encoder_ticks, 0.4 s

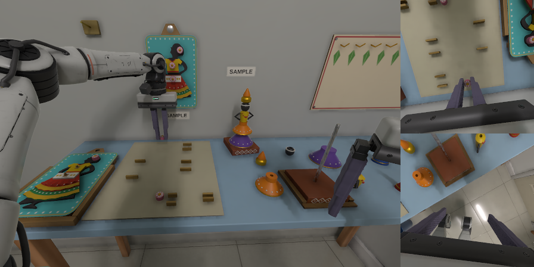R joints 118 26 -92 90 -64 100 -114, 440 -95 95, 0 0 -100, 0 -100 0, 128. L joints -40 131 30 64 -55 89 -144, 500 495 57, 0 0 -100, -61 79 0, 20. Torso joints 117. Base. Head 36 26. Camera 144 54 333, 73 53 -44, 59 -81 0
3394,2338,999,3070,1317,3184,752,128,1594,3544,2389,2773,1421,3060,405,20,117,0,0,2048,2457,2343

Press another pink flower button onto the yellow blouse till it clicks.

3394,2338,999,3070,1317,3184,753,128,1807,3430,2317,2924,1349,3138,436,0,117,0,0,2048,2457,2344
